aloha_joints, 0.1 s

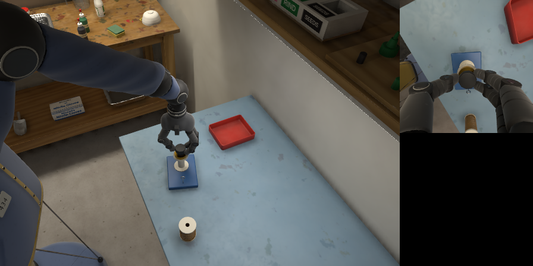R joints 148 -10 -145 106 -14 41 -143, 689 133 133, 1 1 -100, 98 -21 0, 30, tips 0 -26 176, 15 25 178, -15 27 178. Torso joints 556. Base. Camera 612 -594 1017, 14 66 -74, 98 -20 1
[2.591, -0.170, -2.537, 1.843, -0.242, 0.716, -2.496, 0.20, 0.000, -0.026, 0.176, 0.015, 0.025, 0.178, -0.015, 0.027, 0.178, 0.556, 0.000, 0.000, 0.000]

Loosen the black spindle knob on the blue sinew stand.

[2.586, -0.163, -2.527, 1.841, -0.256, 0.717, -2.496, 0.22, 0.000, -0.029, 0.176, 0.015, 0.028, 0.178, -0.015, 0.029, 0.178, 0.556, 0.000, 0.000, 0.000]
